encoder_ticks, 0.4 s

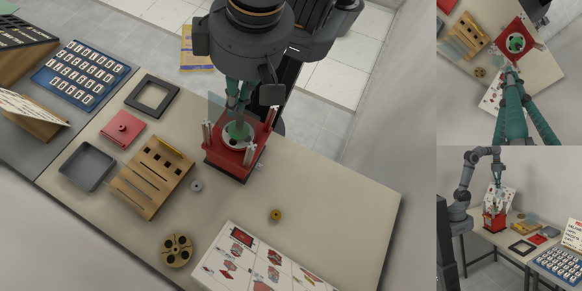R joints -41 40 15 77 -37 107 57, 521 88 374, 0 -6 -100, -100 1 0, 7. Torso joints 854. Base. Camera 755 191 754, -35 -21 -91, -50 86 -1
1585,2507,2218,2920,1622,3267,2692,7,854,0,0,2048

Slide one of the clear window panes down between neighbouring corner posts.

1578,2516,2223,2934,1635,3240,2704,0,854,0,0,2048
